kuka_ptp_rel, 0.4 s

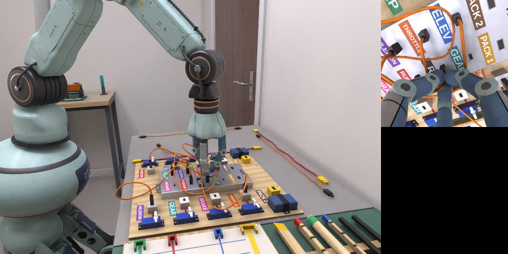R joints 31 31 97 6 45 20, 431 -268 67, 0 0 -100, 57 -82 0, 1, tips 0 -8 149, 8 4 147, -8 5 148. Torso joints 270. Base. Camera 302 -831 367, 15 94 -31, 98 -17 -4

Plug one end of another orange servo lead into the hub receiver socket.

PTP_REL {A1 0.09, A2 -0.80, A3 -0.20, A4 -0.11, A5 1.14, A6 -0.10}
GRIP(0.0)
SET_thumb({thumb_x 0.0, thumb_y -4.2, thumb_z -0.2})
